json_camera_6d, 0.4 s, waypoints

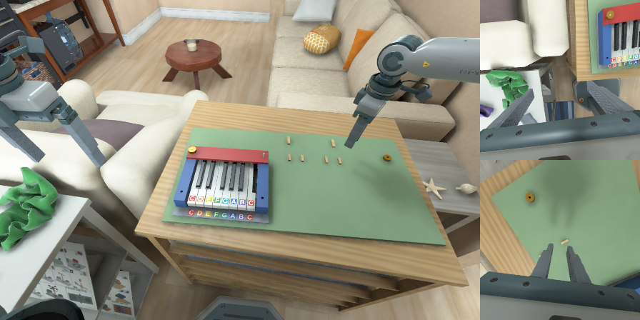R 350 -62 674, 0 64 77, -67 57 -48, 32. L -366 -7 460, 0 64 77, 100 7 -6, 128. Base. Camera 586, 0 -64 -77
{"right": {"position": [0.350, -0.062, 0.674], "rotation": [0.743, 0.518, -0.424, -0.670, 0.571, -0.475], "gripper": 0.032}, "left": {"position": [-0.366, -0.007, 0.460], "rotation": [0.090, -0.765, 0.637, 0.996, 0.069, -0.059], "gripper": 0.128}, "base": [0.000, 0.000, 0.000]}

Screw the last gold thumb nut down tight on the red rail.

{"right": {"position": [0.485, -0.036, 0.711], "rotation": [0.988, 0.120, -0.098, -0.155, 0.760, -0.632], "gripper": 0.032}, "left": {"position": [-0.366, -0.007, 0.459], "rotation": [0.090, -0.766, 0.637, 0.996, 0.069, -0.058], "gripper": 0.128}, "base": [0.000, 0.000, 0.000]}
